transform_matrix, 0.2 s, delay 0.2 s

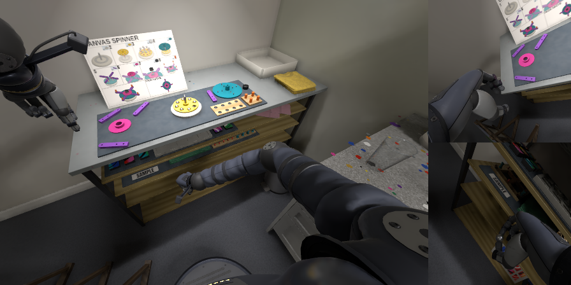R 530 -6 588, 1 0 -100, 86 52 1, 6, tips 17 32 106, 18 61 108, 6 44 67, -10 42 59, -22 41 53. L 526 210 1103, -1 0 -100, -88 -47 1, 32, tips 15 -23 125, 24 -70 126, 6 -70 125, -10 -40 66, -21 -39 59. Base. Camera 126 -25 1357, 64 -22 -74, -32 -95 0
right matrix: -0.517 0.856 0.009 0.530 0.856 0.517 0.000 -0.006 -0.005 0.008 -1.000 0.588; gripper: 0.006; thumb: 0.017 0.032 0.106; index: 0.018 0.061 0.108; middle: 0.006 0.044 0.067; ring: -0.010 0.042 0.059; little: -0.022 0.041 0.053
left matrix: 0.473 -0.881 -0.008 0.526 -0.881 -0.473 0.000 0.210 -0.004 0.007 -1.000 1.103; gripper: 0.032; thumb: 0.015 -0.023 0.125; index: 0.024 -0.070 0.126; middle: 0.006 -0.070 0.125; ring: -0.010 -0.040 0.066; little: -0.021 -0.039 0.059
base: 0.000 0.000 0.000

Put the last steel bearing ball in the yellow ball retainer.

right matrix: -0.464 0.886 -0.002 0.528 0.886 0.464 -0.003 -0.037 -0.002 -0.003 -1.000 0.679; gripper: 0.002; thumb: 0.017 0.033 0.105; index: 0.019 0.057 0.107; ring: -0.011 0.042 0.059; little: -0.021 0.041 0.053
left matrix: 0.678 -0.735 -0.003 0.596 -0.735 -0.678 0.005 0.172 -0.006 -0.001 -1.000 1.055; thumb: 0.015 -0.022 0.125
base: 0.000 0.000 0.001
